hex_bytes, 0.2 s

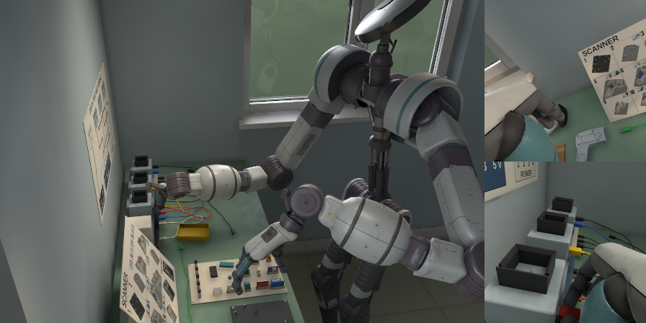R -347 1077 1531, -41 91 1, -4 -3 100, 2, tips 21 42 133, 27 73 136, 9 56 79. L 56 858 912, 0 100 0, 89 0 46, 119, tips 21 14 152, 30 -130 154, 6 -130 154. Base. Camera 1911, 0 49 87, 100 -1 0

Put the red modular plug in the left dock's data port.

800800800800800800FFF800800800800800800800800800800800800800800800000800800800800800800800800800800800800
